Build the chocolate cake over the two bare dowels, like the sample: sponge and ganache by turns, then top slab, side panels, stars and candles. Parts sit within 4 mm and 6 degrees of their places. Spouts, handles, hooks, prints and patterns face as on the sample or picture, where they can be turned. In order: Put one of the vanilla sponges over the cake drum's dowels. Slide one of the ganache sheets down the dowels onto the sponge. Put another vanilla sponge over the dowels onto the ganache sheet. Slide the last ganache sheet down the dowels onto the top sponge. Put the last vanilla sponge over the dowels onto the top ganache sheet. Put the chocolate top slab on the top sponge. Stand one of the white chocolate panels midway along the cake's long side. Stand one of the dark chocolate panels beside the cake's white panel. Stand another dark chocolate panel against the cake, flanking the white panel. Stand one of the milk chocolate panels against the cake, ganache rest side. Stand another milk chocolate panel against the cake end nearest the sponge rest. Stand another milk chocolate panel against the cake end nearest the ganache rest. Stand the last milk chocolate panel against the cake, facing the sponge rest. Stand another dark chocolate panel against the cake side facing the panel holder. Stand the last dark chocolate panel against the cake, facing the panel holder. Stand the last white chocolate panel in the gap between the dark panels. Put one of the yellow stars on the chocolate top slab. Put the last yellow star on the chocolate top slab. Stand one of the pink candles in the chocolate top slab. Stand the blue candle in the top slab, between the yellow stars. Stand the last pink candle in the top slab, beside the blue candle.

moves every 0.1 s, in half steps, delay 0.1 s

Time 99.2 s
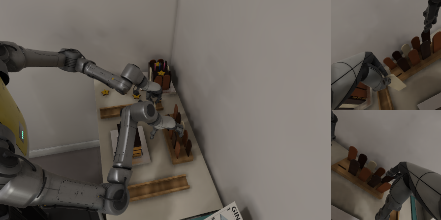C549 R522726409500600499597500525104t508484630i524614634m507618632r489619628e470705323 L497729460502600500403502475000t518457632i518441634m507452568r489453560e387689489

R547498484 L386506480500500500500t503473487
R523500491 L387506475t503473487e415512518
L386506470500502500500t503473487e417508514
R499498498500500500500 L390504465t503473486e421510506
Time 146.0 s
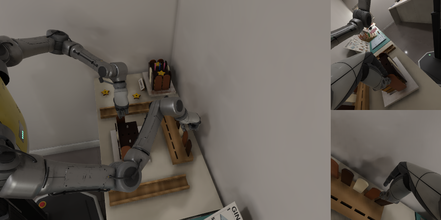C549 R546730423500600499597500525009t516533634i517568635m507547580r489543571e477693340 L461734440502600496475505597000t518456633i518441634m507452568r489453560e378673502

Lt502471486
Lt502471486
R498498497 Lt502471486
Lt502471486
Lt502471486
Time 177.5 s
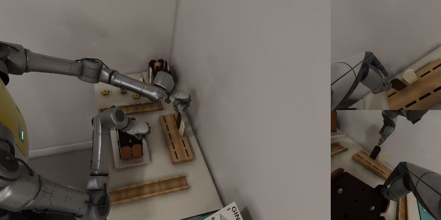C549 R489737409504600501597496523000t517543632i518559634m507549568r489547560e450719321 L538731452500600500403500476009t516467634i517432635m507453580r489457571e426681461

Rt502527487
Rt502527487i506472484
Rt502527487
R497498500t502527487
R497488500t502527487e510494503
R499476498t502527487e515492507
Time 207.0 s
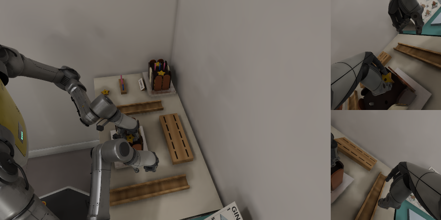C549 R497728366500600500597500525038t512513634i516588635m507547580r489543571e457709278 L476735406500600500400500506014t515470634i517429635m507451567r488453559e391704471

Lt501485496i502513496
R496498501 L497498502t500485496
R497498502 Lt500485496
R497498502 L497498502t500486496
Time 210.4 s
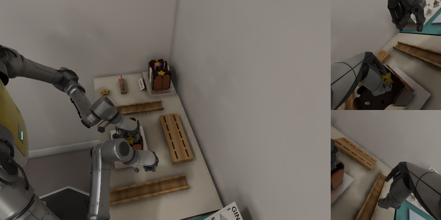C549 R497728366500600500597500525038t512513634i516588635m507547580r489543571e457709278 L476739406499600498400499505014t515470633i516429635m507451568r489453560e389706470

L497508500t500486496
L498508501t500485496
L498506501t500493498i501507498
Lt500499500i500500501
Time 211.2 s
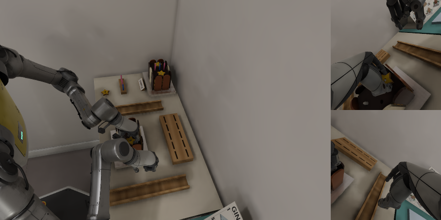C549 R497728366500600500597500525038t512513634i516588635m507547580r489543571e457709278 L476741406499600498400500505017t515472634i516427635m507451568r489453560e389707470

L496498501t499503500i500496500
Lt499503500i500496500
Li500496500
Lt500501500
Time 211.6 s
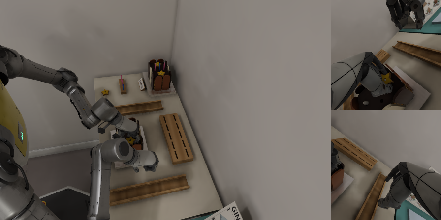C549 R497728366500600500597500525038t512513634i516588635m507547580r489543571e457709278 L476741406499600498400499505022t514475634i516423635m507451568r489453560e388707470

hold
hold
hold
hold
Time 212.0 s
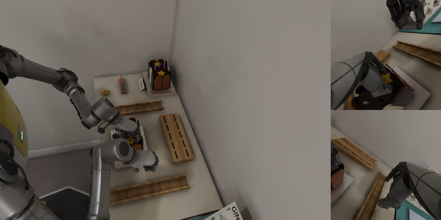C549 R497728366500600500597500525038t512513634i516588635m507547580r489543571e457709278 L476741406499600498400499505022t514475634i516422635m507451568r489453560e388707470

L499488498i500501500
L498474501
L494458509t500501500m500501504r500502503
L488450518t500502500i500498500m500501506r500501505e510476525
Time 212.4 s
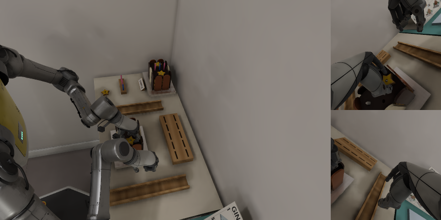C549 R497728366500600500597500525038t512513634i516588635m507547580r489543571e457709278 L476736407499600498400500505022t514475634i516423635m507452569r489454561e390705471

L477460543501496502500m500500506r500501506
L465476569501494502500t500502500m500500507r500501506
L459490588500492500500i500499501m500500506r501501505
L454502594500490500500m500501505r501502504
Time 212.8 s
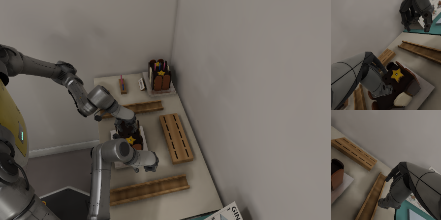C549 R497728366500600500597500525038t512513634i516588635m507547580r489543571e457709278 L470730420499600498400499501025t514478634i516421635m507452577r489455569e382701481

L452508598500488500500
L453512597502490499500e415470550
L455516596503490500500r500500501e417466546
L455518596501490502500e417466539
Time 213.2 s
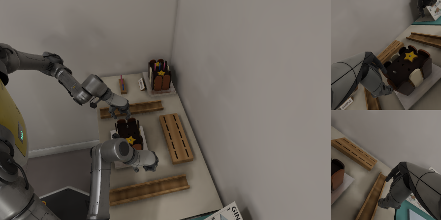C549 R497728366500600500597500525038t512513634i516588635m507547580r489543571e457709278 L460733441500600498400500493025t514478634i516420636m507453580r490457571e363695491

L454522594500488500500e417466532
L454524594502488499500
L452528592502490499500
L454530591503490500500
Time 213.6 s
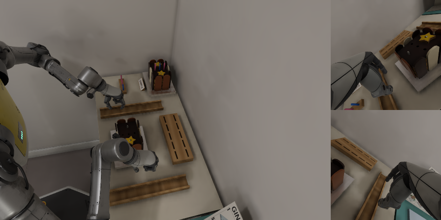C549 R497728366500600500597500525038t512513634i516588635m507547580r489543571e457709278 L450738461500600498401500485025t514478634i516420636m507453580r490457572e345688497

L454532591503490500500
L456536590502490499500
L455538588500488500500
L456538587500488500500
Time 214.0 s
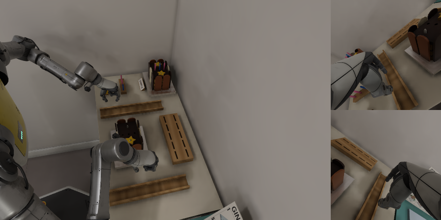C549 R497728366500600500597500525038t512513634i516588635m507547580r489543571e457709278 L441746480500600499403500478025t514478634i516420636m507453580r490457572e331681498

L457538589502490499500e463476504
L457540589503490500500e470480502
L460538589503490500500e476486500
L462538588502490499500e482490498
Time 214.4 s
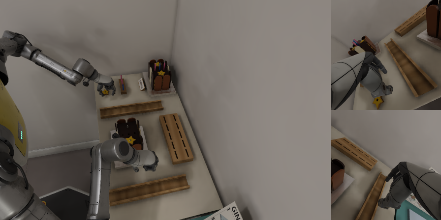C549 R497728366500600500597500525038t512513634i516588635m507547580r489543571e457709278 L432755500500600499404499470025t514478634i516420636m507453580r490457572e324677499

L464536581502490499500e487492499
L467530572502492499500
L475522552
L485514530
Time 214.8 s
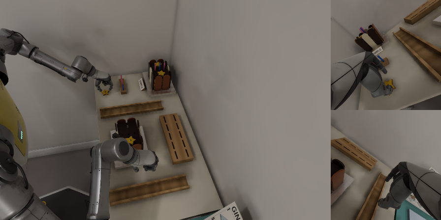C549 R497728366500600500597500525038t512513634i516588635m507547580r489543571e457709278 L425762516500600499406500466025t514478634i516420636m507453580r490457572e321675499

hold
L498498501
hold
hold
hold
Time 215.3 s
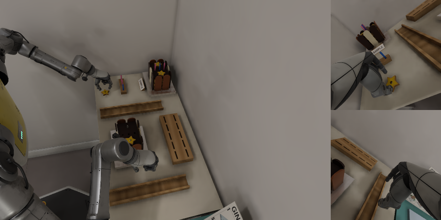C549 R497728366500600500597500525038t512513634i516588635m507547580r489543571e457709278 L425763517500600500406500466025t514478634i516420636m507453580r490457572e321675499

hold
L499498496
L501498494
L501498494
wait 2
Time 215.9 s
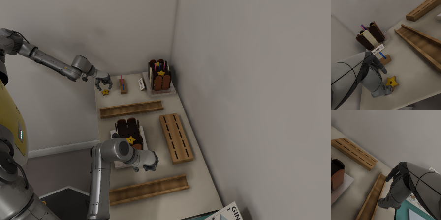C549 R497728366500600500597500525038t512513634i516588635m507547580r489543571e457709278 L425763517500600500406500466025t514478634i516420636m507453580r490457572e322675499

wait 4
L498504497501502502500
L498512497501504502500
L499524498500508500500
L499530498500510500500i500503500
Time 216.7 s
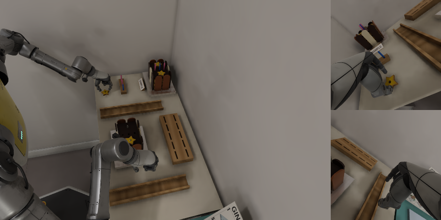C549 R497728366500600500597500525038t512513634i516588635m507547580r489543571e457709278 L425766517500600500405500469025t514478634i516420636m507453580r490457572e323676499

L500528497t501496501i500504500
L499520498t501492499i501510498m500500499r500500499
L499508498t500500501i500502499m500500501r499500500
Lt500500501
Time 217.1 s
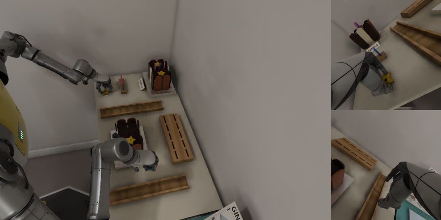C549 R497728366500600500597500525038t512513634i516588635m507547580r489543571e457709278 L425771517500600500404500471017t515473634i517427635m507453579r489457571e324678498

Lt500501501i499497501
Lt500497500i499502501
Lt501494499r501500500
Lt501493500i500506500
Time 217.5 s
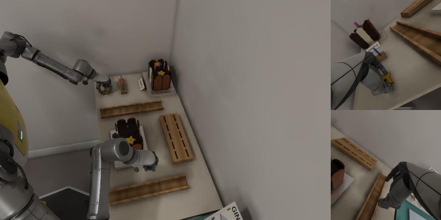C549 R497728366500600500597500525038t512513634i516588635m507547580r489543571e457709278 L425771517500600500404500471017t515473635i516426636m507453581r489457571e324678498

Li501507500
L498500497t500494499i501509498m500500499
Lt502480494i504522493m500500497r500500497
Lt504468487i506533486m500500496
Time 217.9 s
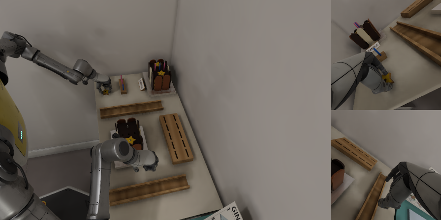C549 R497728366500600500597500525038t512513634i516588635m507547580r489543571e457709278 L425771517500600500404500471013t515471635i517429636m507453579r490456571e324679498

Lt504465485i506534485r500500497
Lt504464485i506535485m500500497r500500497
Lt504464486m500500497r500500497
Lt504465486m500500497r500500497
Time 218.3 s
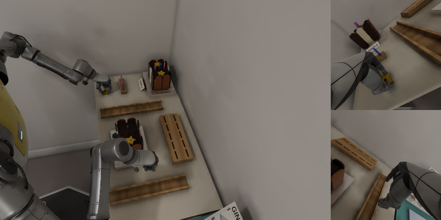C549 R497728366500600500597500525038t512513634i516588635m507547580r489543571e457709278 L425771517500600500404500471012t515469634i517429636m507453575r490456566e324679498

Lt504464485m500500497r500500497
Lt504464485m500500497r500499497
L499494496t504464485m500500497r500499497
L501482494t504465485m500500497
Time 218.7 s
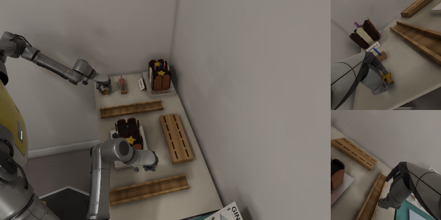C549 R497728366500600500597500525038t512513634i516588635m507547580r489543571e457709278 L425770517500600500404500471012t515469634i518429636m507453571r490456563e324678498

L509468481500502500500t504468487i504533486m500500497r499499498
L518458460500504500500t503476492i503525491m500499497
L529452440500506500500t502484496i501518495r500499498
L536448426500508500500t503480494i501521493m500499499r500498499
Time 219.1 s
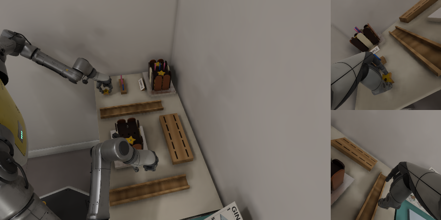C549 R497728366500600500597500525038t512513634i516588635m507547580r489543571e457709278 L429763510500600500404500473013t515470634i518429636m507452568r489455561e324676499

L539448416500510500500t503476492i502525491
L539450414500510500500t504472490i504528489r500499500
L542452414500510500500t504469489i505531488
L542452414500512500500t505466487i506534486
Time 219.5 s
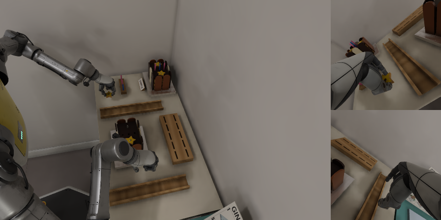C549 R497728366500600500597500525038t512513634i516588635m507547580r489543571e457709278 L437753492500600501402500480013t515470634i517429636m507452568r489453560e328678500

L541452412500512500500t505464486i506535485e546508507
L540452411500510500500t505464486
L540452411497510500500t505464486
L538454412497512500500t505464485
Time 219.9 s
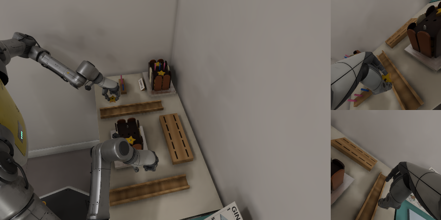C549 R497728366500600500597500525038t512513634i516588635m507547580r489543571e457709278 L446743474500600501401500488013t515469634i516429636m507452568r489453560e338681500

L537456410500512500500t505464485
L537456410500510500500t505464485
L536456409500510500500t505465485i506535484
L533460408500510500500t505465485
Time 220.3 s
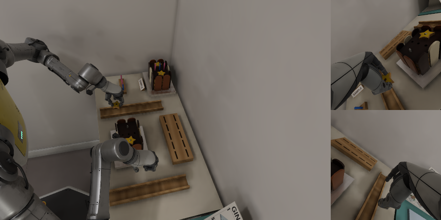C549 R497728366500600500597500525038t512513634i516588635m507547580r489543571e457709278 L454734455500600501400500496012t515469634i517429636m507452568r489453560e352686498

L538468407498512501500t505465485e587522481
L545482407498512501500t505465486e591524473
L548500415500510500500t505465486e587530463
L547518428500508500500t504468488i504533486e572532459
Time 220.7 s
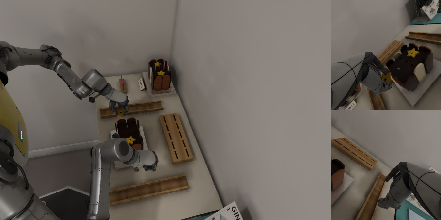C549 R497728366500600500597500525038t512513634i516588635m507547580r489543571e457709278 L464730436499600501400499504012t515469634i518429636m507452568r489453560e370692492

L539524448499506498500t504476492i503525491m500499499
L527520469t504476492i502525491
L511514485t504473491i502528489
Lt504480494i502521493
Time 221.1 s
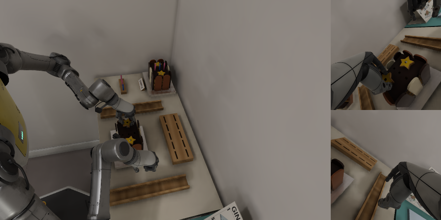C549 R497728366500600500597500525038t512513634i516588635m507547580r489543571e457709278 L470735428500600500400500506013t515470634i518429636m507451567r489453560e377697486

L499500498t503483495i501518494
Lm500500501
hold
hold
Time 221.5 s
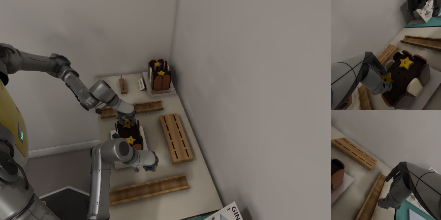C549 R497728366500600500597500525038t512513634i516588635m507547580r489543571e457709278 L471735428500600500400500506014t515470634i516429636m507451567r489453560e378697486

hold
L497498502
hold
L496498501
hold
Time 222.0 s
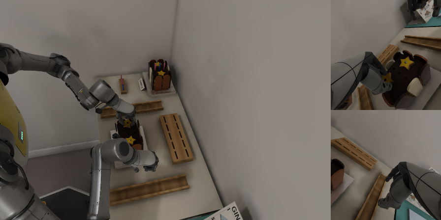C549 R497728366500600500597500525038t512513634i516588635m507547580r489543571e457709278 L470735429500600500400500506014t515470634i516429636m507451567r489453560e377697486

hold
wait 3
L499500498500498497500
L498502497501494494500
L495504496501492494500
